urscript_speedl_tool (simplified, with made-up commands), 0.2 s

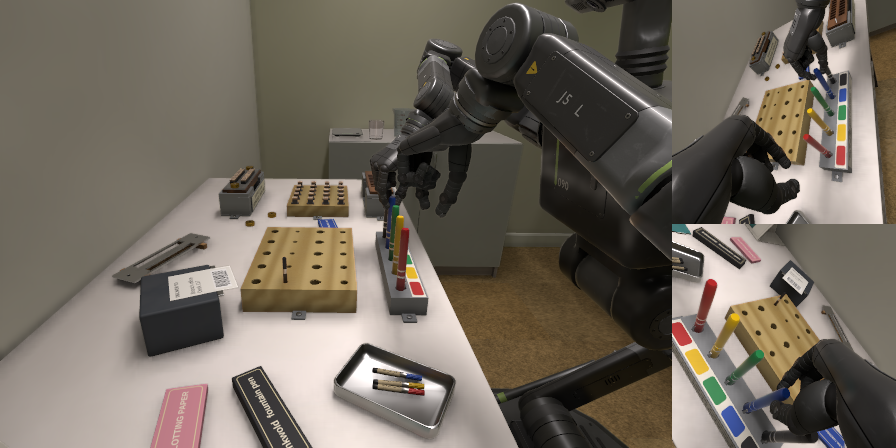R 119 262 747, 1 100 0, -90 1 -43, 2, tips 15 36 124, 16 60 125, 7 45 63, -10 43 56, -22 42 51. L 139 179 507, 0 100 0, 57 0 -82, 6, tips 15 -32 125, 15 -61 125, 7 -44 75, -9 -41 66, -21 -39 60. Base. Camera 402, 0 39 92, 100 -1 0

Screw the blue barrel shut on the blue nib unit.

right: speedl(in_tool([0.001, 0.003, 0.000, 0.01, 0.02, 1.94]), a=5)
right: rq_move(255)
right: set_thumb([0.000, 0.000, 0.000])
right: set_index([0.000, 0.000, 0.000])
right: set_middle([0.000, 0.000, 0.000])
right: set_ring([0.000, 0.000, 0.000])
right: set_little([0.000, 0.000, 0.000])
left: speedl(in_tool([0.000, 0.000, 0.000, 0.00, 0.00, 0.00]), a=5)
left: rq_move(240)
left: set_thumb([0.000, 0.000, 0.000])
left: set_index([0.000, 0.000, 0.000])
left: set_middle([0.000, 0.000, 0.000])
left: set_ring([0.000, 0.000, 0.000])
left: set_little([0.000, 0.000, 0.000])
set_base([0.000, 0.000, 0.00])
